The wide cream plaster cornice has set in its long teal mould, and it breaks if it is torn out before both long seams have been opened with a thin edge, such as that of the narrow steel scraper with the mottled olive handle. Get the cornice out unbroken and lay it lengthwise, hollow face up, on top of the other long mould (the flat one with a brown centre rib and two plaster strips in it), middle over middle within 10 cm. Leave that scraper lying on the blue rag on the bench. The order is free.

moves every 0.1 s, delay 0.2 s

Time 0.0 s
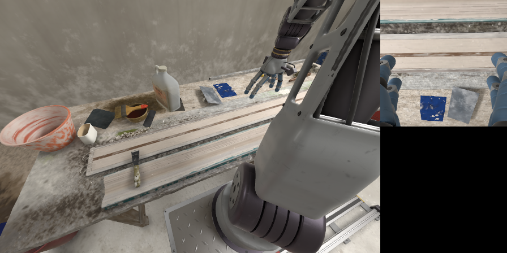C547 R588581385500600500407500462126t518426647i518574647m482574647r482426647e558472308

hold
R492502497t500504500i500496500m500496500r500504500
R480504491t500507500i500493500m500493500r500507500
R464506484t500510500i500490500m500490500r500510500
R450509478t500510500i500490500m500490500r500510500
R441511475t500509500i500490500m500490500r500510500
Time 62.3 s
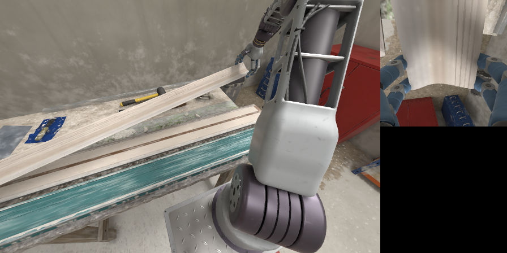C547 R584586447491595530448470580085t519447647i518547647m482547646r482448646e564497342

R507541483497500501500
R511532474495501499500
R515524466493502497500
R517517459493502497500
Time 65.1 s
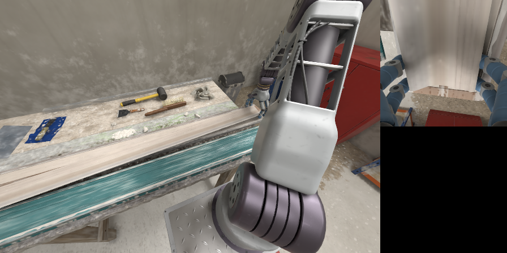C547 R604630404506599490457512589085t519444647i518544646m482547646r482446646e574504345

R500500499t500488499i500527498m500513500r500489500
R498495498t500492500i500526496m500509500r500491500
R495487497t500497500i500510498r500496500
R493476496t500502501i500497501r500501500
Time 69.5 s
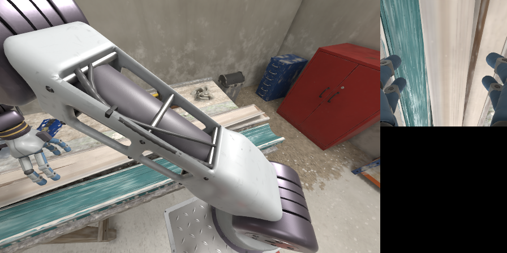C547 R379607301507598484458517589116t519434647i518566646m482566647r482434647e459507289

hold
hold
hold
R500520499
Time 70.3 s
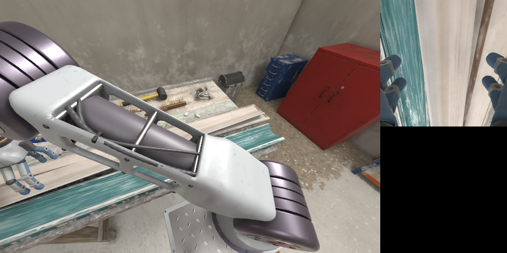C547 R369614296506598484458517589116t519434647i518566646m482566647r482434647e452518287

R501519497
R501511499
hold
R500500500
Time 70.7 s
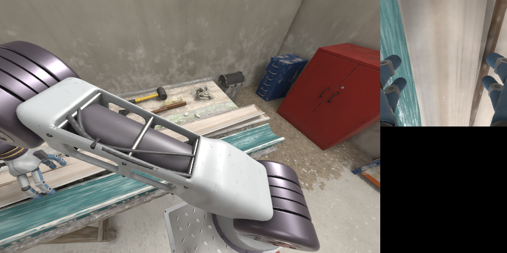C547 R369625295506598484459517589116t519434647i518566646m482566647r482434647e449522287

hold
Rt500501500i500498500m500498500r500501500
Rt500505500i500494500m500495500r500505500
Rt500508500i500491500m500492500r500508500
Rt500510500i500489500m500490500r500510500
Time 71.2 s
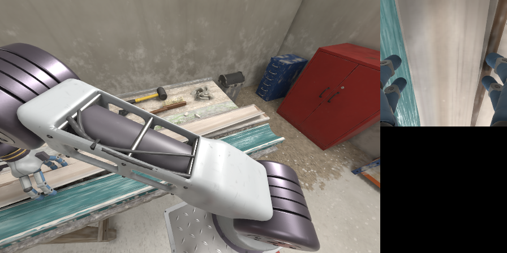C547 R369626295506599484459517589114t519435647i518565646m482565647r482435647e449522287

Rt500508500i500489500m500489500r500511500
Rt500506500i500489500m500488500r500512500
Rt500505500i500494500m500489500r500511500
Rt500506500i500500501m500501500r500499500
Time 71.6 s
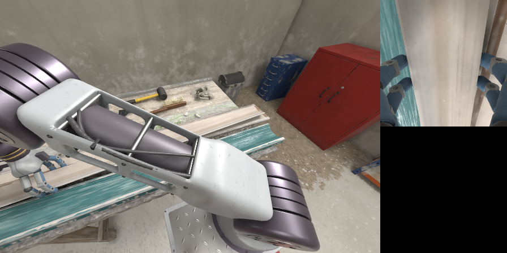C547 R369626295506599484459517589092t519446647i518553646m482554647r482446647e449522287

Rt500500501i500490501m500491501r500509501
Rt500512501i500471498m500473498r500527498
Rt500524498i500455491m500455492r500544492
Rt500528497i500454490m500454490r500547490
Rt500528497m500456491
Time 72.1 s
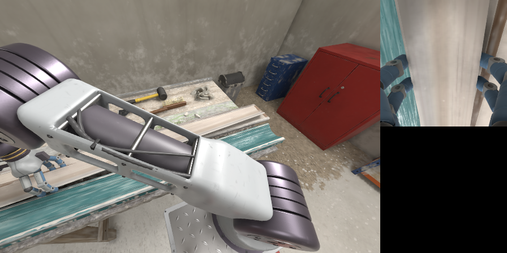C547 R369626295506598484459517589087t519447647i518551647m482551647r482448647e449522287

R500495500i500457491
R500492500
R500486500
R500480500
R498476501
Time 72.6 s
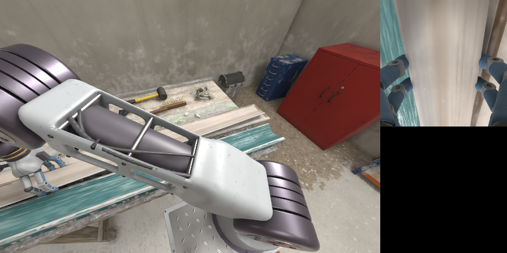C547 R370626295506598483459518589084t519448647i518549646m482548646r482449647e449523287

R494473504
R487478509503501501500
R482484514506502502500
R478479517508503502500
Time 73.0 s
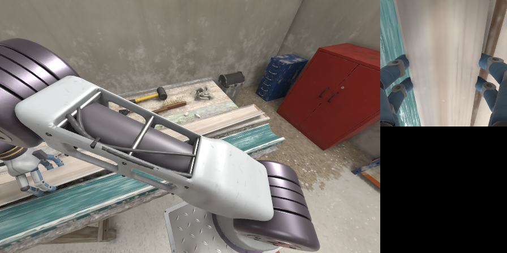C547 R369622295506598483459518589085t519448647i518549646m482549646r482449647e450521287

R477481518509503502500
R477485517509503503500
R480496515508502502500
R486501510505501501500
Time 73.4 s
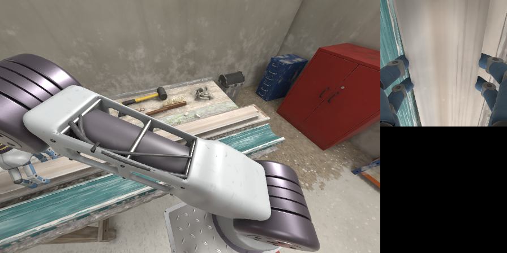C547 R361619302502600492462508592084t519448647i518549646m482549647r482449647e447526288

R492503506
R497505502
R499504501
R500501500501500500500
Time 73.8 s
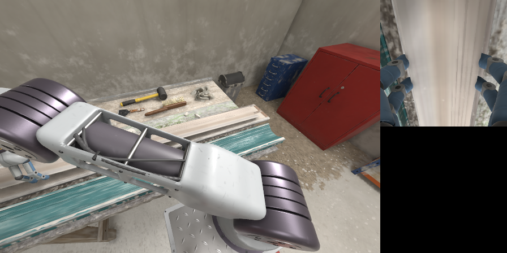C547 R354623306500600499464501593085t519448647i518549646m482549647r482449647e444535288

R501499500
R501497500
R500498500
hold
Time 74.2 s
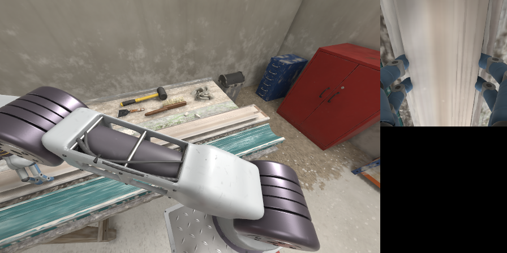C547 R354628307500600499464500593085t519448647i518548646m482548647r482449647e443538288

hold
R501508499t500520500i500466495m500467495r500536495
Rt500507500i500488500m500488500r500513500
R501508499t500499500i500500501m500500501r500499500
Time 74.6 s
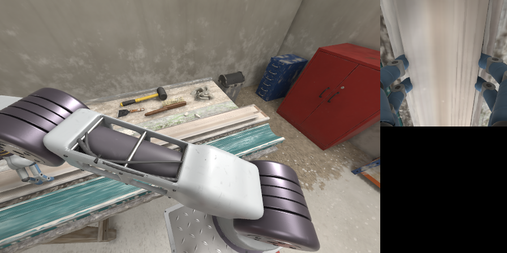C547 R354629307500600499464501593085t519448647i518548646m482548647r482449647e443539289

Ri500501500m500501500
Rr500499500
R502505499t500499500i500501500m500501500
Rt500497500i500502500m500503500r500497500
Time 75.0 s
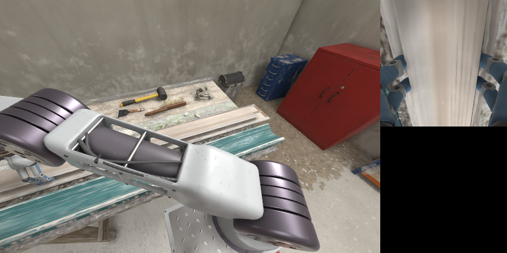C547 R353629307499600499464501593089t519446647i518550647m482550647r482448646e443539289

R501501500t500494500i500508500m500508500r500493500
R501500500t500493500i500510500m500510500r500490500
R501498500t500492500i500512500m500511500r500488500
R500494500t500491500i500511500m500511500r500488500
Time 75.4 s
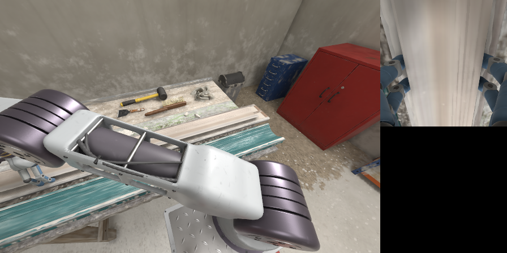C547 R354630307500600500464500593094t519443647i518553647m482553647r482445647e443540288

R500488500t500493500i500511500m500511500r500488500
R500478499t500490500i500510500m500511500
R501470498t500494500
R502461496i500503500
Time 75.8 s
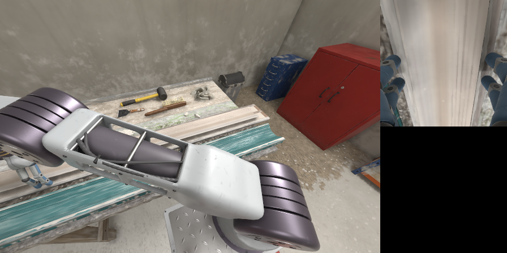C547 R354628307500600500464500593119t519432647i518567647m482567647r482430647e443538288

R503454494
R503448492
R504448492
R503456493
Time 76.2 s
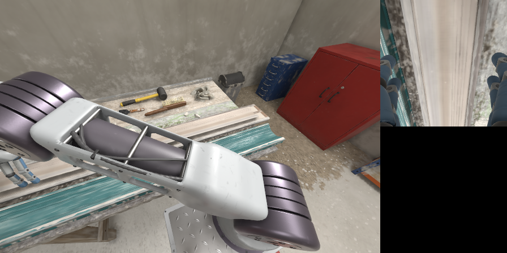C547 R354612305500600500464500593126t519426647i518574647m482574647r482426647e446530287

R502468494
R501484496
hold
hold
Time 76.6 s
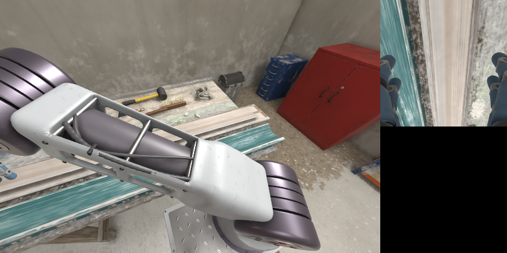C547 R356595302500600500464500593126t519426647i518574647m482574647r482426647e449523285

hold
hold
hold
hold
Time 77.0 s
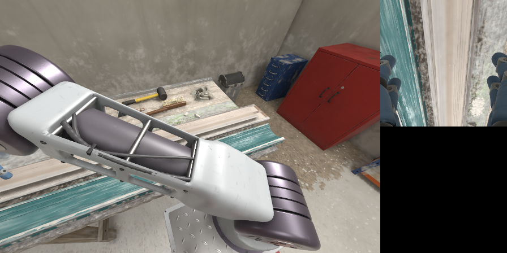C547 R356593302500600500464500593126t519426647i518574647m482574647r482426647e449522285

hold
hold
hold
hold
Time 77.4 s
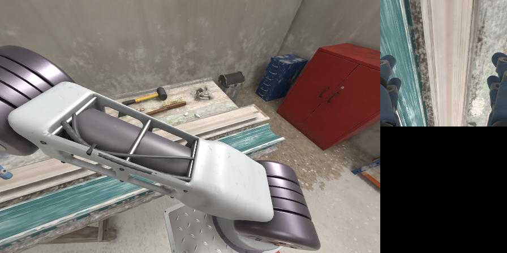C547 R356593302500600500464500593126t519426647i518574647m482574647r482426647e449522285

hold
hold
hold
hold
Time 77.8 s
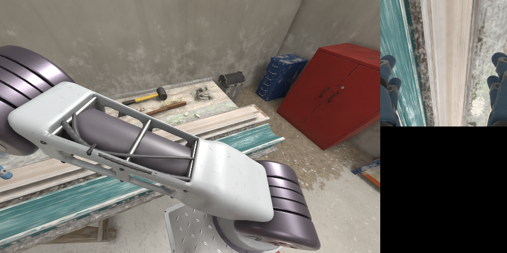C547 R356593302500600500464500593126t519426647i518574647m482574647r482426647e449522285

done
